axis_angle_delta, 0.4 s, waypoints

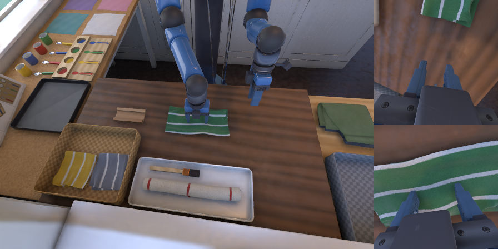R 573 -9 836, 0 0 -100, 0 -100 0, 69. L 537 207 957, 25 0 -97, -96 -9 -25, 34. Base. Camera 987 36 1540, -48 -11 -87, -11 99 -6

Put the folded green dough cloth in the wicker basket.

right position: -0.1 0.0 -0.5
left position: 0.0 0.0 0.0
base: 0.0 0.0 0.0
